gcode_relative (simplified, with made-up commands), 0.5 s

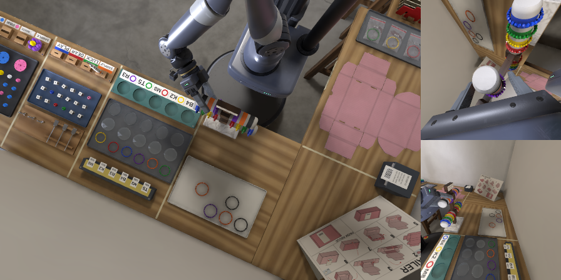R 343 -96 264, 45 77 -46, -71 -1 -70, 76. Base. Camera 512 -11 1108, -6 -4 -100, -41 91 -1

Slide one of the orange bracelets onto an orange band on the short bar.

G91 G1 X16.7 Y-57.1 Z-8.2 A-3.0 B-3.9 C3.4 S76.3
